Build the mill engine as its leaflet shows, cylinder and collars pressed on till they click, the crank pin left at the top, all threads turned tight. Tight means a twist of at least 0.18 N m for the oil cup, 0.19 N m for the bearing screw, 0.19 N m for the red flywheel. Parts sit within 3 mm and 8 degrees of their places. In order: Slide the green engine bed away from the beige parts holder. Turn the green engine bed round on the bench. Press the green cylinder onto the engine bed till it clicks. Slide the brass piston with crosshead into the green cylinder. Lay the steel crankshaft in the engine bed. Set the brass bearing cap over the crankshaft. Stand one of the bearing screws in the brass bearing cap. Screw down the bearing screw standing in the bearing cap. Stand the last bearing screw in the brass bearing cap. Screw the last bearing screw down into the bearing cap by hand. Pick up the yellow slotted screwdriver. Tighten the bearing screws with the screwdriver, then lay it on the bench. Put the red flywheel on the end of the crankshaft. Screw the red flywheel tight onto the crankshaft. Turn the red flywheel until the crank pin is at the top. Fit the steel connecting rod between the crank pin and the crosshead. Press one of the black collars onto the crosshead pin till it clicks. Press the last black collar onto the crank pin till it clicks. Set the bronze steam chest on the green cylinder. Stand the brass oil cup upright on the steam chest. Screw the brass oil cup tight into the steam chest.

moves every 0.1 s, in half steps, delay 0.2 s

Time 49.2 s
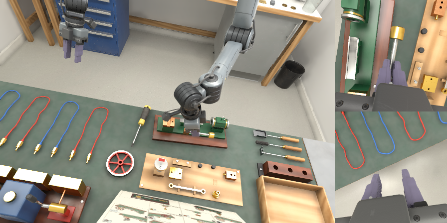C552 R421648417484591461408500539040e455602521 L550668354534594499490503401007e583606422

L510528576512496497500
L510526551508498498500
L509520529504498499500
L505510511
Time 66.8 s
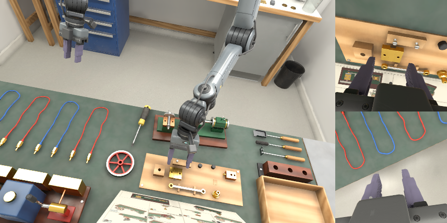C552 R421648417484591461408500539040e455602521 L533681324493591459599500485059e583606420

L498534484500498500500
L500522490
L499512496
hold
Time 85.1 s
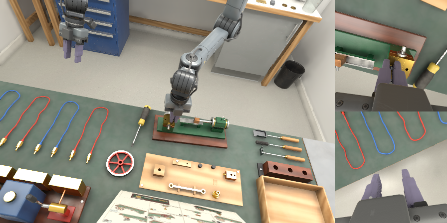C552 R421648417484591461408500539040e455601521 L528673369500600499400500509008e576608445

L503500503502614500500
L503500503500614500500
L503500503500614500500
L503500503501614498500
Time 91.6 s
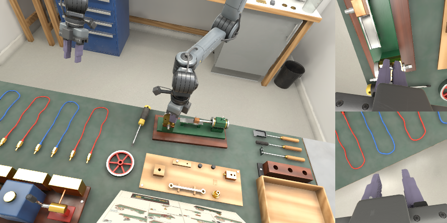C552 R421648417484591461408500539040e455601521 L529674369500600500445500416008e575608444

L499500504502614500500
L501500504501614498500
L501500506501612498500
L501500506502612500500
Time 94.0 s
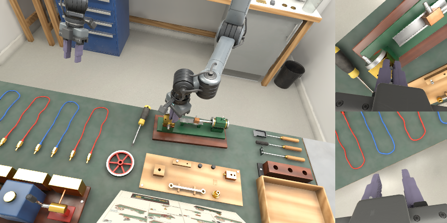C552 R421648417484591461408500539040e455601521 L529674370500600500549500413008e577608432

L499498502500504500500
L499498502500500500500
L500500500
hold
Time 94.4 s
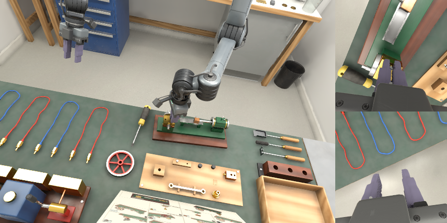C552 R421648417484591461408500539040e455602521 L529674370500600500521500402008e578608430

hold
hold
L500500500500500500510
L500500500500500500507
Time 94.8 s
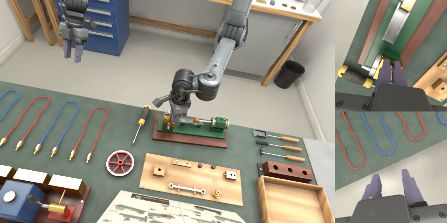C552 R421648417484591461408500539040e455602521 L529674370500600500521500402008e578608430

hold
hold
hold
hold
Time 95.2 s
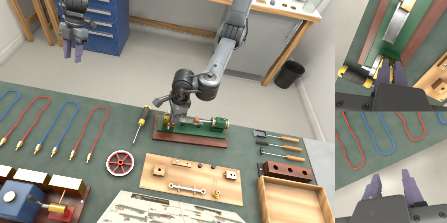C552 R421648417484591461408500539040e455602521 L529674370500600500521500402017e578608429

L500500500500496500500
L498500500500460500500
L499498502500416500500
L499498502500392500500
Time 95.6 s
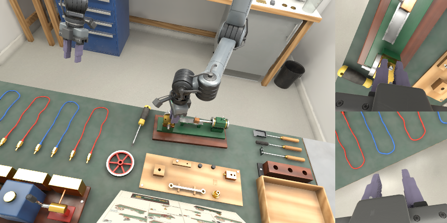C552 R421648417484591461408500539040e455602521 L529674370500600500522500403015e578608430

L500500500500388500500
L500500500500388500500
L500500500500388500500
L500500500498386500500
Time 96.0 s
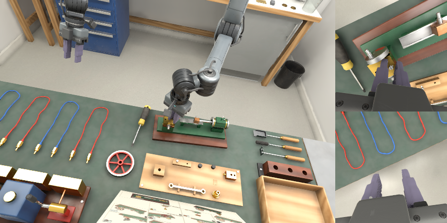C552 R421648417484591461408500539040e455602521 L529674370500600500582500443015e576608437

L500500500498388499500
L502500500500388498500
L500498500500388500500
L498500500500388500500
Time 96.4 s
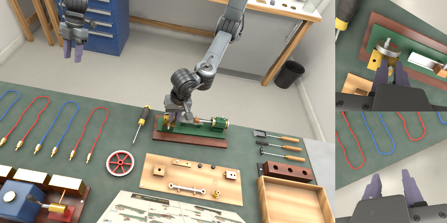C552 R421648417484591461408500539040e455602521 L529674370500600500597500526015e577608442

L500502500500386500500
L500500500500388500500
L500500500500388500500
L500500500500386498500
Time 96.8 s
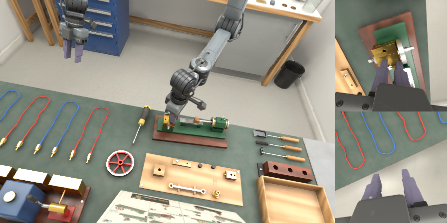C552 R421648417484591461408500539040e455602521 L529674370500600500543500590015e577608445

L500500500500386498500
L500498498498388500500
L500500500498388500500
L500500500500388500500
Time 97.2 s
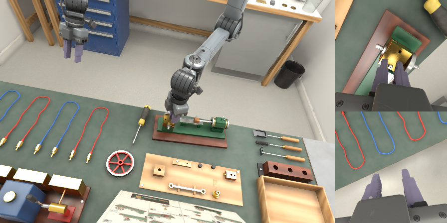C552 R421648417484591461408500539040e455602521 L529674370500600500459500591015e577608445

L500500500500388500500e482502484
L500500500500386500500
L500500500502388500500
L502500500502388500500
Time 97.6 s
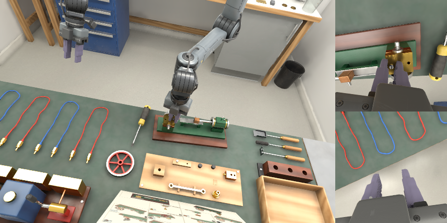C552 R421648417484591461408500539040e455602521 L529674370500600500404500529015e574608444

L498500500500388500500
L498500500500388498500
L500500500500386498500e483498490
L500500500500388500500e493498498
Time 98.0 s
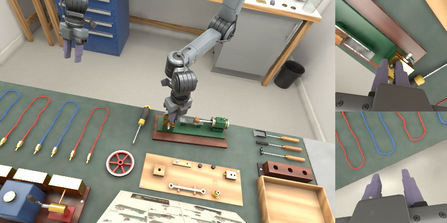C552 R421648417484591461408500539040e455602521 L529674370499600500416499446015e569608441

L500502502500388500500e499500502
L501500498500386500500e500500500
L501500498500386500485e500500502
L500500500500386500500e498500500
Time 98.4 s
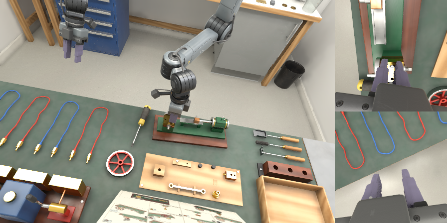C552 R421648417484591461408500539040e455602521 L528674370500600500486500401015e567608440

L500500502500390500500e500500500
L500500500500426500500
L500500500500470500500e502500501
hold
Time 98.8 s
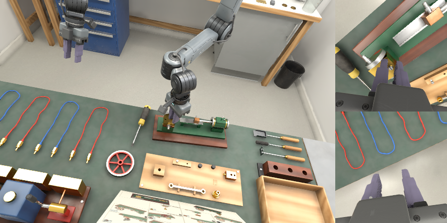C552 R421648417484591461408500539040e455602521 L529674370500600500566500425015e566608440

L500500500500504500500
L500500500500540500500
L500500500500584500500
L498500500500608500500
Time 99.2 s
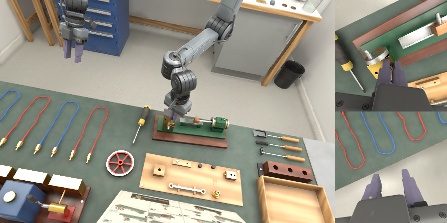C552 R421648417484591461408500539040e455602521 L529674370500600500575500433008e567608440

L498500500500614500500
L498500500500614500500
L499500502500614500500
L499500502500614500500
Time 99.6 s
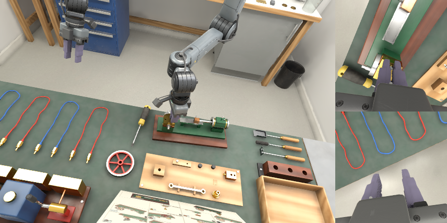C552 R422648417484591461408500539040e455602521 L529674370500600500511500401008e572608442

L499500502500614500500
L499500504502612500500
L499500504502614500500
L499500504502614500500
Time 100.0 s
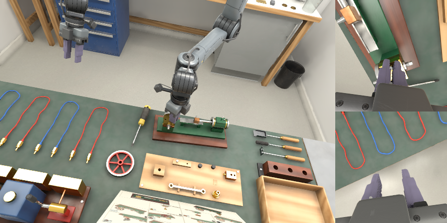C552 R421648417484591461408500539040e455602521 L529674369500600500431500428008e576608445

L499500504502612500500
L501500506502612500500
L501498506502614500500
L501498506502614500500
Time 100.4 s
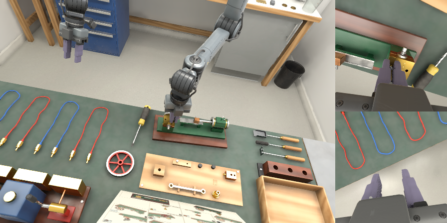C552 R421648417484591461408500539040e455602521 L528674369500600500400500505008e577608445

L503498505502614500500
L503498503501614498500
L503498503500612498500
L503498503500612498500
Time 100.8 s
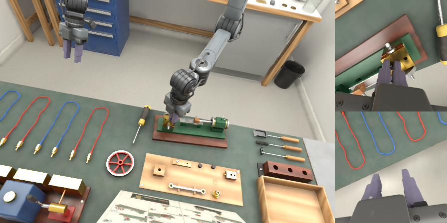C552 R421648417484591461408500539040e455602521 L528674369499600500439500580008e577608444

L505498503501612498500
L504498501501614498500
L504498501500614498500
L504498501500612498500
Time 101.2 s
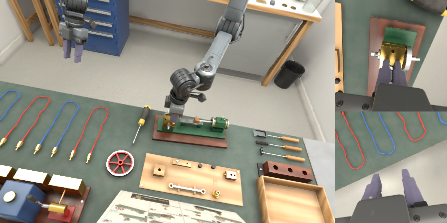C552 R421648417484591461408500539040e455602521 L528674370500600500521500598008e577608441

L504498501500612498500
L504498499500614500500e497500478
L502498500500614498500e495500495
L502498500500612498500e496500501
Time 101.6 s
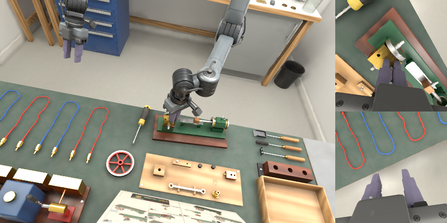C552 R421648417484591461408500539040e455602521 L528674370500600499588501548008e577608434

L502498500500612500500e496500501
L500498500500612500500e494500501
L500498500500612500500e495500503
L500498500500614500500e495498497
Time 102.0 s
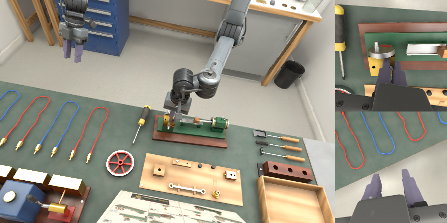C552 R421648417484591461408500539040e455602521 L529674370500600500593500464008e577608433

L498498500500610500500e498498482
L498498500500574500500
L498498500500530500500
hold
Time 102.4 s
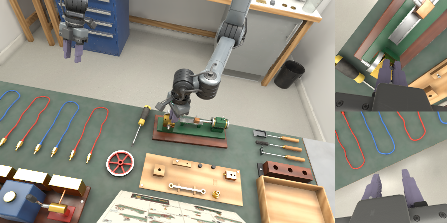C552 R421648417484591461408500539040e455602521 L529674370500600500534500406008e577608431

hold
L499498502500498500510
L499498502500498500507
hold
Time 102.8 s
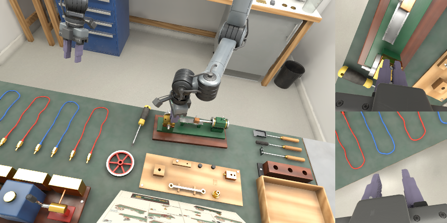C552 R421648417484591461408500539040e455602521 L529674370500600500521500402008e578608429

hold
hold
hold
hold
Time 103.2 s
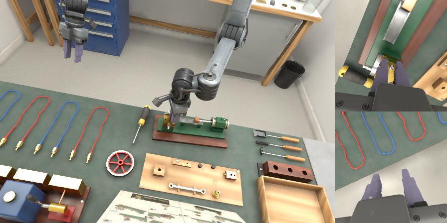C552 R421648417484591461408500539040e455602521 L529674370500600500521500402015e578608430

hold
L500500498500482500500
L500500498500438500500
L500500500500400500500
L500500502500388500500
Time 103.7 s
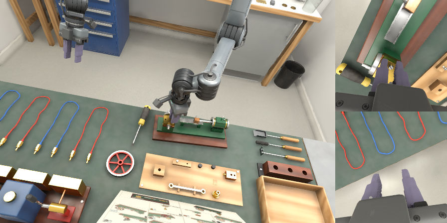C552 R421648417484591461408500539040e455602521 L529674370500600500533500406015e577608430

L500500500500386500500
L500500500500388500500
L500498500498388500500
L500500500500388500500
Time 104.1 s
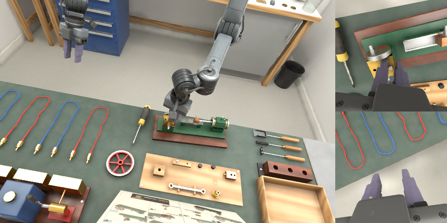C552 R421648417484591461408500539040e455602521 L529674370500600500593500462015e576608438

L502500500500388500500
L498500500500388498500
L500500500500388498500
L500500498498388500500
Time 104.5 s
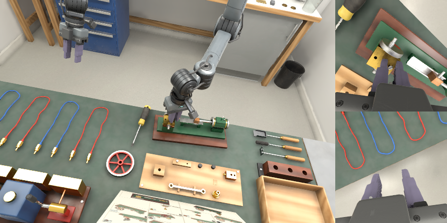C552 R421648417484591461408500539040e455602521 L529674370500600500589500546015e576608443

L502500500498388500500
L500500500500388500500
L500498500500388500500
L500500500500388500500
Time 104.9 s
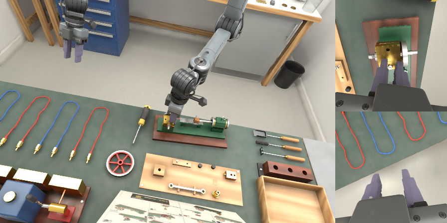C552 R421648417484591461408500539040e455602521 L529674370500600500523500597015e578608445

L500500500500388500500
L500500498500388500500
L500500500500388500500
L498500500500388500500e484500485
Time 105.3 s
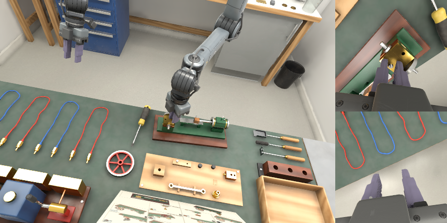C552 R421648417484591461408500539040e455602521 L529674370500600500441500581015e577608446

L500500500500388500500
L500500500500388500500
L500500500502386500500
L500500500502388500500
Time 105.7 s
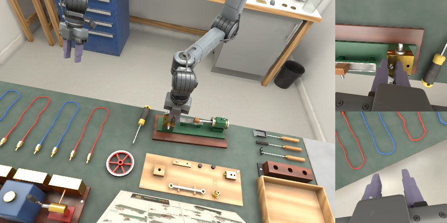C552 R421648417484591461408500539040e455602521 L529674370500600500400500509015e574608444

L498500500500388500500
L500500502500388498500
L500500500500388498500e487498489
L498502499500388500500e498500499
